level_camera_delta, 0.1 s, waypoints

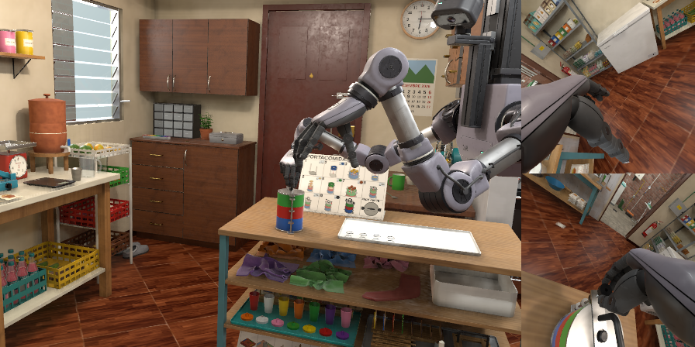R 146 368 1841, 0 100 0, -51 0 -86, 18, tips 15 30 124, 22 64 126, 5 62 125, -12 43 55, -28 40 51. L 144 143 972, 0 100 0, 100 0 1, 96, tips 15 12 123, 26 -105 124, 5 -106 125, -16 -106 122, -40 -102 103. Base. Camera 1357, 1 18 98, 100 -4 0

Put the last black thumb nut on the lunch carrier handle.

R500500500500499500484t502515495i499491497m500496498r500500500l500499501 L500500500 B500500500
